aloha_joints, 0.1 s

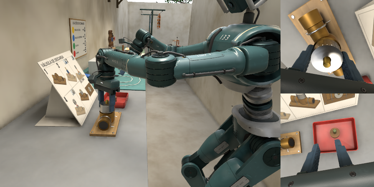R joints 71 36 -59 103 -124 92 46, 554 -140 978, 48 9 -87, 18 -98 0, 33. L joints 82 20 -83 67 80 -91 -78, 567 113 882, 1 1 -100, 82 -57 1, 57. Torso joints 354. Base. Camera 332 897 1203, 11 -95 -31, -99 -13 3
[1.429, 0.348, -1.454, 1.177, 1.404, -1.581, -1.357, 0.52, 1.238, 0.620, -1.037, 1.796, -2.160, 1.602, 0.808, 0.30, 0.354, 0.000, 0.000, 0.000]

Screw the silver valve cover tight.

[1.435, 0.334, -1.459, 1.163, 1.416, -1.586, -1.835, 0.43, 1.237, 0.623, -1.037, 1.797, -2.160, 1.601, 0.808, 0.30, 0.354, 0.000, 0.000, 0.000]
